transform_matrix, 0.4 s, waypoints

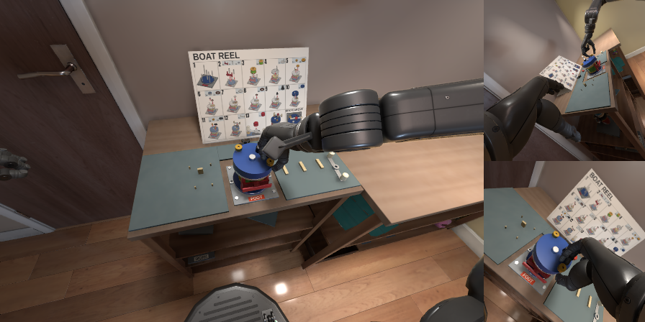R 416 -165 133, 5 1 -100, 97 22 5, 26, tips 15 26 124, 23 67 125, 6 67 125, -10 41 66, -22 40 58. L 388 345 187, 21 -45 -86, -37 78 -50, 96, tips 15 12 123, 21 -106 124, 4 -106 125, -13 -107 122, -28 -104 102. Base. Head -13 40. Camera 155 -18 461, 63 -17 -76, -22 -97 4
right matrix: -0.219 0.974 0.050 0.416 0.976 0.219 0.013 -0.165 0.001 0.052 -0.999 0.133; gripper: 0.026; thumb: 0.015 0.026 0.124; index: 0.023 0.067 0.125; middle: 0.006 0.067 0.125; ring: -0.010 0.041 0.066; little: -0.022 0.040 0.058
left matrix: -0.906 -0.366 0.214 0.388 -0.424 0.784 -0.454 0.345 -0.002 -0.502 -0.865 0.187; gripper: 0.096; thumb: 0.015 0.012 0.123; index: 0.021 -0.106 0.124; middle: 0.004 -0.106 0.125; ring: -0.013 -0.107 0.122; little: -0.028 -0.104 0.102
base: 0.000 0.000 0.000
head: -0.227 0.697

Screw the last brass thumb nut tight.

right matrix: -0.776 0.628 0.050 0.417 0.630 0.777 0.019 -0.166 -0.028 0.046 -0.999 0.132; thumb: 0.014 0.027 0.124; middle: 0.006 0.068 0.125; little: -0.022 0.040 0.059
head: -0.230 0.697
